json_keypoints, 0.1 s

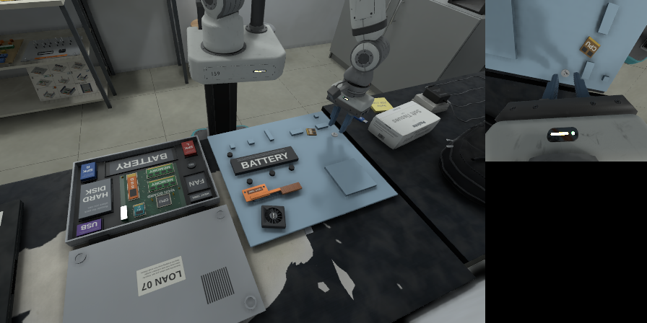R 436 307 57, 0 -1 -100, -88 -48 0, 30. Base. Camera 942 -93 536, -64 13 -76, 17 99 3
{"arm": {"points": [435.6, 308.1, 176.5, 457.5, 319.2, 56.5, 414.1, 295.3, 56.6]}, "base": [0.0, 0.0, 0.000]}

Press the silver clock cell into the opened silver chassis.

{"arm": {"points": [435.2, 310.7, 170.9, 457.1, 322.4, 50.9, 413.6, 298.4, 51.0]}, "base": [0.0, 0.0, -0.001]}
